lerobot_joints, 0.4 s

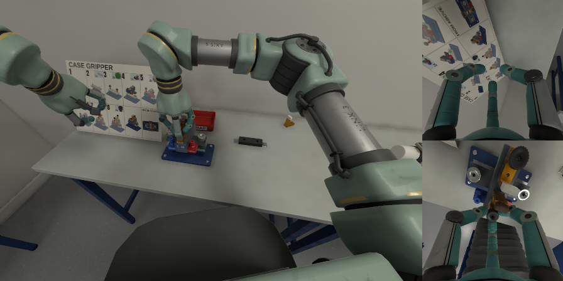R joints 104 8 -89 88 -114 115 -19, 472 36 161, 0 0 -100, -47 -88 0, 22, tips 0 -19 146, 16 10 146, -16 9 146. L joints 109 56 -89 116 -138 106 -159, 546 295 219, 55 7 -83, -84 11 -54, 32, tips 0 24 147, 21 -12 147, -21 -12 147. Torso joints 310. Base. Camera 105 -10 496, 68 -10 -72, -15 -99 0
{"right_j1.pos": 104.1, "right_j2.pos": 7.6, "right_j3.pos": -88.5, "right_j4.pos": 88.1, "right_j5.pos": -114.5, "right_j6.pos": 114.7, "right_j7.pos": -18.7, "right_grip.pos": 15, "right_thumb_x.pos": 0.0, "right_thumb_y.pos": -19.1, "right_thumb_z.pos": 146.1, "right_index_x.pos": 16.3, "right_index_y.pos": 10.3, "right_index_z.pos": 146.0, "right_middle_x.pos": -16.3, "right_middle_y.pos": 9.0, "right_middle_z.pos": 145.9, "left_j1.pos": 109.4, "left_j2.pos": 55.8, "left_j3.pos": -89.4, "left_j4.pos": 115.9, "left_j5.pos": -137.6, "left_j6.pos": 105.8, "left_j7.pos": -159.2, "left_grip.pos": 22, "left_thumb_x.pos": 0.0, "left_thumb_y.pos": 23.9, "left_thumb_z.pos": 146.8, "left_index_x.pos": 20.7, "left_index_y.pos": -11.9, "left_index_z.pos": 146.8, "left_middle_x.pos": -20.7, "left_middle_y.pos": -11.9, "left_middle_z.pos": 146.7, "t1.pos": 310.1, "forward.pos": 0.0, "left.pos": 0.0, "turn_left.pos": 0.0}

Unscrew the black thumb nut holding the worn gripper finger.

{"right_j1.pos": 101.1, "right_j2.pos": 7.5, "right_j3.pos": -84.3, "right_j4.pos": 88.1, "right_j5.pos": -120.4, "right_j6.pos": 120.0, "right_j7.pos": 24.2, "right_grip.pos": 17, "right_thumb_x.pos": 0.0, "right_thumb_y.pos": -20.5, "right_thumb_z.pos": 146.1, "right_index_x.pos": 16.7, "right_index_y.pos": 10.7, "right_index_z.pos": 145.7, "right_middle_x.pos": -16.9, "right_middle_y.pos": 9.0, "right_middle_z.pos": 145.7, "left_j1.pos": 109.3, "left_j2.pos": 55.8, "left_j3.pos": -89.4, "left_j4.pos": 116.0, "left_j5.pos": -137.7, "left_j6.pos": 105.7, "left_j7.pos": -159.1, "left_grip.pos": 22, "left_thumb_x.pos": 0.0, "left_thumb_y.pos": 24.0, "left_thumb_z.pos": 146.8, "left_index_x.pos": 21.2, "left_index_y.pos": -11.5, "left_index_z.pos": 146.6, "left_middle_x.pos": -21.2, "left_middle_y.pos": -11.6, "left_middle_z.pos": 146.6, "t1.pos": 310.5, "forward.pos": 0.0, "left.pos": -0.1, "turn_left.pos": 0.0}
